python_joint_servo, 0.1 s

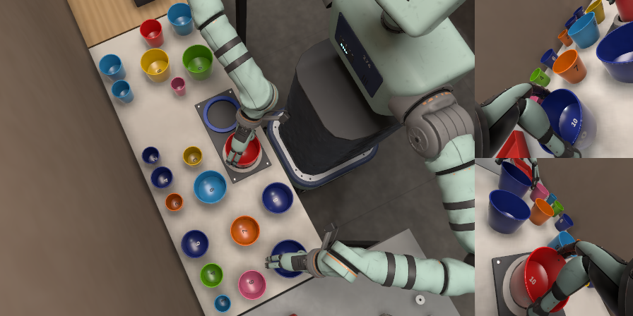R joints 105 37 -96 118 -150 70 -112, 437 40 79, -2 -1 -100, 85 52 -2, 81, tips 13 -16 100, 17 90 103, 4 88 105. L joints 14 84 -12 120 82 -58 38, 459 356 64, 0 0 -100, -95 31 0, 81, tips 12 18 99, 18 -93 102, 4 -93 104. Torso joints 200. Base. Camera 546 258 1050, -9 -20 -98, -90 44 -1
right.servo_j([1.829, 0.653, -1.675, 2.052, -2.614, 1.229, -1.960])
right.gripper.move(0.081)
right.move_thumb(0.013, -0.016, 0.100)
right.move_index(0.017, 0.090, 0.103)
right.move_middle(0.004, 0.088, 0.105)
left.servo_j([0.236, 1.475, -0.216, 2.093, 1.428, -1.009, 0.665])
left.gripper.move(0.081)
left.move_thumb(0.012, 0.018, 0.099)
left.move_index(0.018, -0.093, 0.102)
left.move_middle(0.004, -0.093, 0.104)
torso.move(0.200)
base.move(0.000, 0.000, 0.000)

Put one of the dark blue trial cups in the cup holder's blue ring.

right.servo_j([1.818, 0.647, -1.682, 2.044, -2.627, 1.224, -1.954])
right.gripper.move(0.077)
right.move_thumb(0.011, -0.010, 0.102)
right.move_index(0.017, 0.083, 0.105)
right.move_middle(0.004, 0.080, 0.106)
left.servo_j([0.235, 1.475, -0.216, 2.092, 1.428, -1.008, 0.663])
left.move_thumb(0.012, 0.015, 0.101)
left.move_index(0.018, -0.092, 0.103)
left.move_middle(0.004, -0.088, 0.106)
